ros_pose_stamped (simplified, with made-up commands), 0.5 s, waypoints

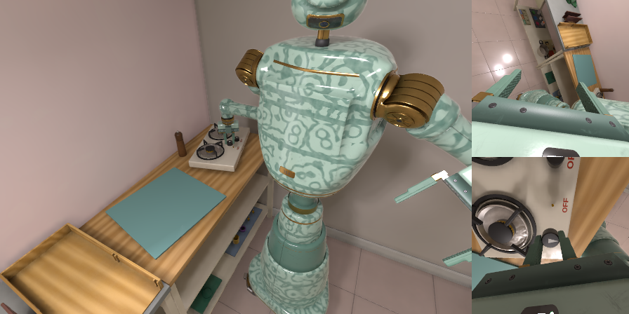R -81 -524 125, 0 1 -100, -72 69 0, 31. L 260 369 464, 53 -52 -67, -31 -85 41, 110. Base. Camera 686 335 842, -56 -59 -58, -70 71 -6
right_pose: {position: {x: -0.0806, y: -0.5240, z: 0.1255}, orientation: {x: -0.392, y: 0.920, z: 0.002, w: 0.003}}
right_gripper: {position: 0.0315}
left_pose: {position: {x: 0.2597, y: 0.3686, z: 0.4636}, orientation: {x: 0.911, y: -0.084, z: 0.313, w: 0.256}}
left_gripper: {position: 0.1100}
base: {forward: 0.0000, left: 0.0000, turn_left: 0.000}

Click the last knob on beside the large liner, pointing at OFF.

right_pose: {position: {x: -0.1146, y: -0.5351, z: 0.0975}, orientation: {x: -0.380, y: 0.925, z: 0.001, w: 0.003}}
right_gripper: {position: 0.0003}
left_pose: {position: {x: 0.2600, y: 0.3686, z: 0.4629}, orientation: {x: 0.910, y: -0.084, z: 0.314, w: 0.256}}
